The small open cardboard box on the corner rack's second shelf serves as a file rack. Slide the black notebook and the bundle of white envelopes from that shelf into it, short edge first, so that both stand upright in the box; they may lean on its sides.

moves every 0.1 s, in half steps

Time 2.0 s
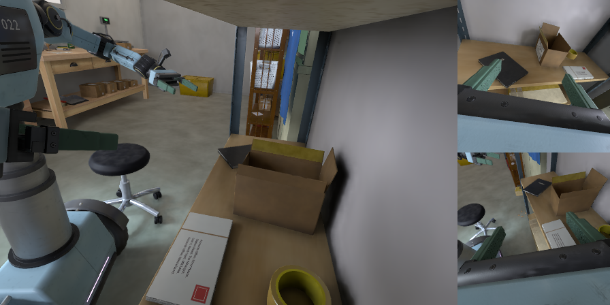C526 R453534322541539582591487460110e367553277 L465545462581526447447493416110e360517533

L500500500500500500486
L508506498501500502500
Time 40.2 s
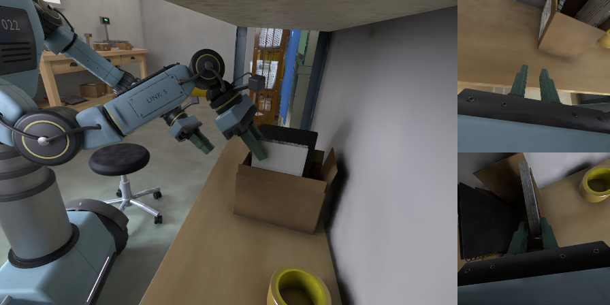C526 R523558365562577486467510406024e425544347 L491582415576557468467491406023e401552490

R447482516
R437480519
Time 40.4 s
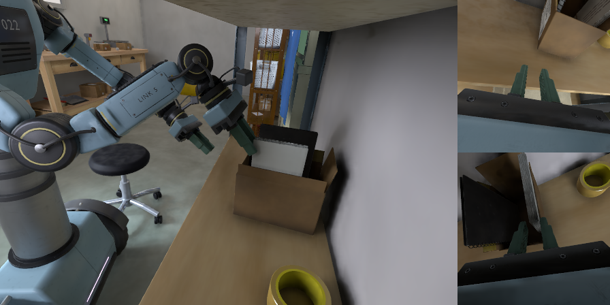C526 R517556366563577486467510406024e422547347 L491582415576557468467491406023e401552490

R426482523
R419486522
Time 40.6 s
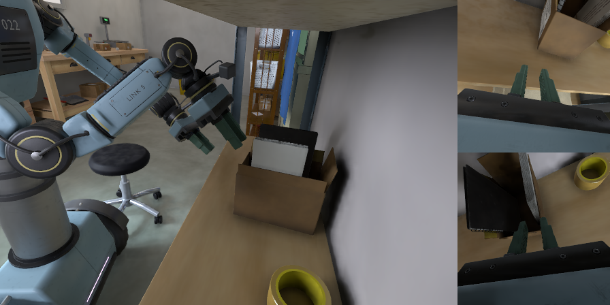C526 R508554369563577486467510406024e419551348 L491582415576557468467491406023e401552490

R417496519e457540510
R420506517
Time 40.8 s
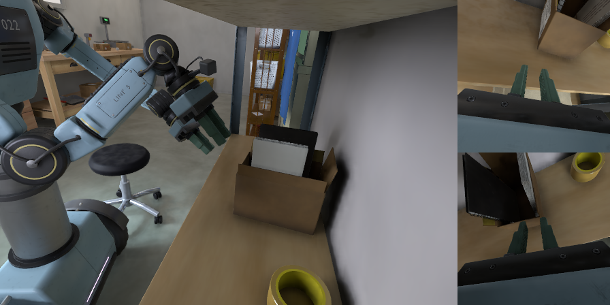C526 R499554371563577486467510406024e414556348 L491582415576557468467491406023e401552490

R434508516
R453506510
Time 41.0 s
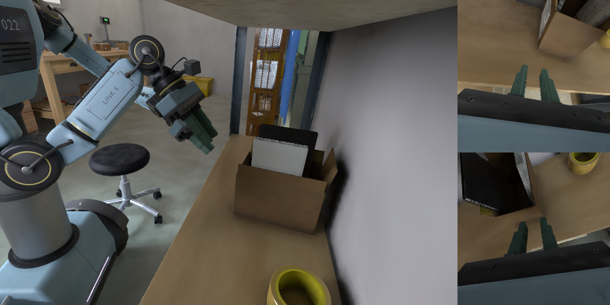C526 R493555373563577486467510406024e410559349 L490582415576557468467491406023e401552490

R475504505
hold
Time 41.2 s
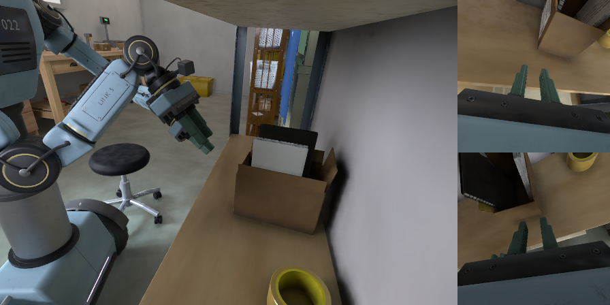C526 R491555373563577486467510406024e408560349 L490582415576557468467491406023e401552490

hold
hold
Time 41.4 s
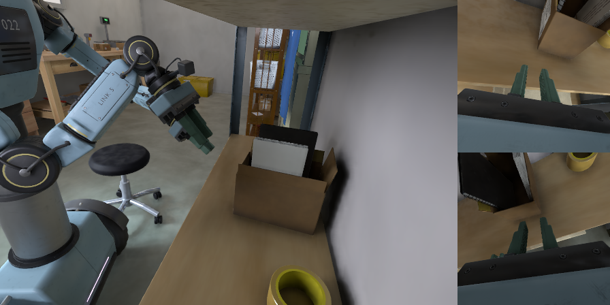C526 R491555373563577486467510406024e408560349 L491582415576557468467491406023e401552490

hold
hold
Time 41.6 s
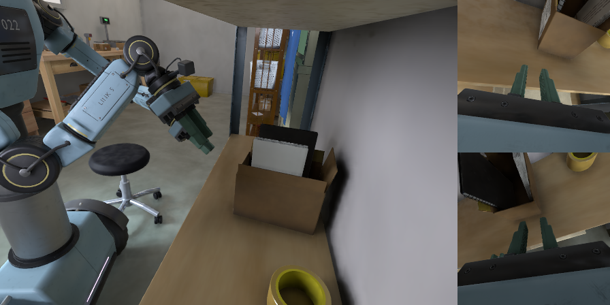C526 R491555373562577486467510406024e408560349 L490582415576557468467491406023e401552490

hold
hold
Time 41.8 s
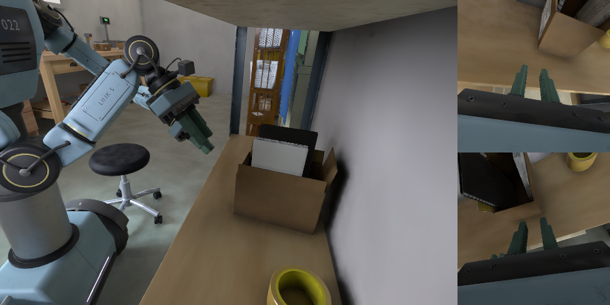C526 R491555373562577486467510406024e409560349 L490582415576557468467491406023e401552490

hold
hold
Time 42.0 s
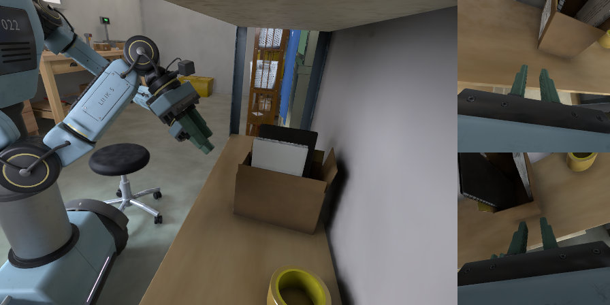C526 R491555373562577486467510406024e409560349 L490582415576557468467491406023e401552490

done
